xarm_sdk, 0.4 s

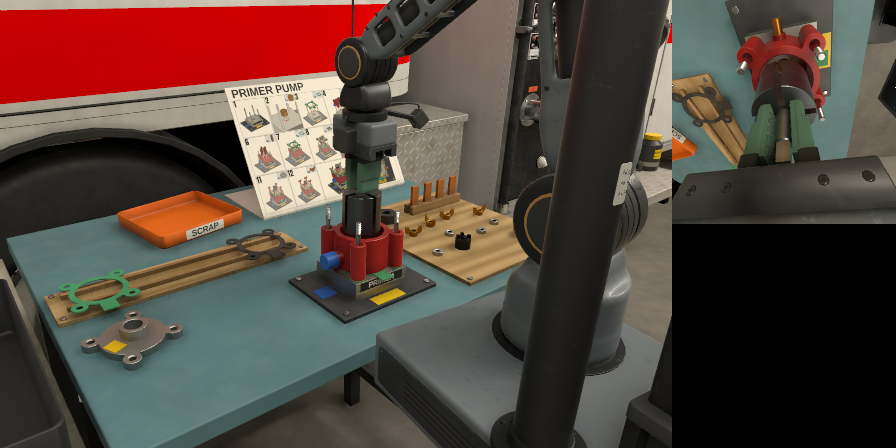R 400 80 177, 0 0 -100, -99 -12 0, 16. Base. Camera -316 539 466, 80 -46 -39, -49 -87 1
arm.set_servo_cartesian([399.9, 79.6, 176.5, -179.8, 0.1, -82.8])
arm.set_gripper_position(142)
base.move(0.0, 0.0, 0.0)

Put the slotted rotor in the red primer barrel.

arm.set_servo_cartesian([400.2, 80.0, 143.5, -179.9, 0.1, -82.8])
arm.set_gripper_position(0)
